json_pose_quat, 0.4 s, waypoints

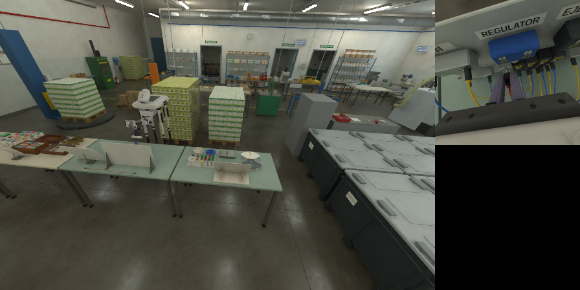R 921 191 267, 57 0 -82, 0 -100 0, 13. Base. Camera 2367 1304 1331, -83 -6 -55, -10 99 3
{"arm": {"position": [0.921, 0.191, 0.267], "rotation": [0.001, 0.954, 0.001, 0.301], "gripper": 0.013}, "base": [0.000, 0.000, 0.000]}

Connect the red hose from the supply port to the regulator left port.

{"arm": {"position": [0.941, 0.191, 0.265], "rotation": [0.000, 0.954, 0.005, 0.301], "gripper": 0.000}}
